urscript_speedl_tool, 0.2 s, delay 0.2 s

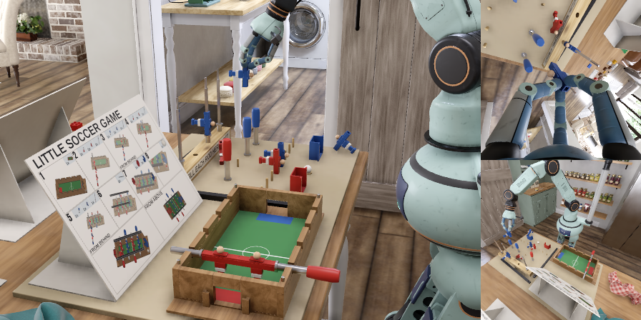R 18 382 1605, -47 88 7, -84 -47 27, 7, tips 0 -7 145, 14 7 145, -11 5 146. Base. Camera 661, -1 39 92, 100 2 0

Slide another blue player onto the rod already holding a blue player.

speedl(in_tool([0.096, 0.203, 0.022, 0.09, -0.14, 0.00]), a=5)
rq_move(255)
set_thumb([0.000, 0.000, 0.000])
set_index([-0.005, 0.000, -0.001])
set_middle([0.000, 0.000, 0.000])
set_base([0.000, 0.000, 0.00])
